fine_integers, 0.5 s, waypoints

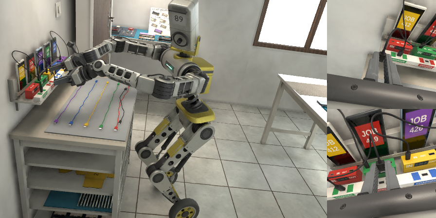R 701 -111 251, 85 -33 -42, -36 -93 0, 15. L 689 112 271, 85 -33 -42, -36 -93 0, 11. Base. Camera 739 1366 792, -37 -81 -45, -93 36 13
70106,-11064,25090,24497,-4563,15717,1474,68853,11243,27054,24494,-4545,15703,1123,0,0,0

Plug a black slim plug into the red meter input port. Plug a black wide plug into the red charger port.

70696,-9731,21768,24393,-4764,15634,14,68855,11244,27071,24493,-4559,15707,554,0,-5,-2
